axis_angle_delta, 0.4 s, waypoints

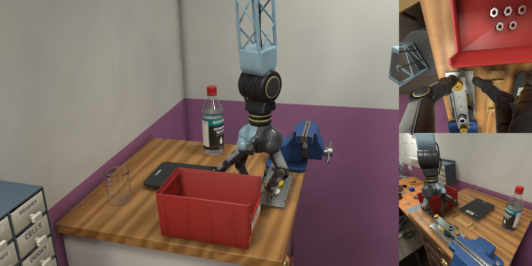R 481 -133 77, -1 0 -100, 91 -41 -1, 32, tips 0 -30 176, 30 125 157, 0 25 178, -30 124 157. Camera 588 924 643, 5 -93 -36, -100 -3 -5

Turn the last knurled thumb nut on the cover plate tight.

position: -3.5 -0.1 0.0; rotation: -0.08 -0.97 0.21 0.4; gripper: 2.9; thumb: 0.0 0.3 0.0; index: 0.0 0.0 0.0; middle: 0.0 -0.1 0.0
